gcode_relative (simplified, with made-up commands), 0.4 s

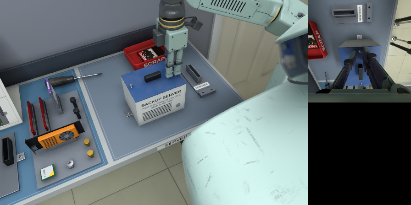R 576 -2 134, 0 0 -100, -100 4 0, 18. Camera 104 249 611, 60 -24 -77, -42 -91 -4

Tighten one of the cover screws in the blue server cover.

G91 G1 X-4.5 Y-2.8 Z-0.1 A0.0 B0.0 C51.6 S17.6
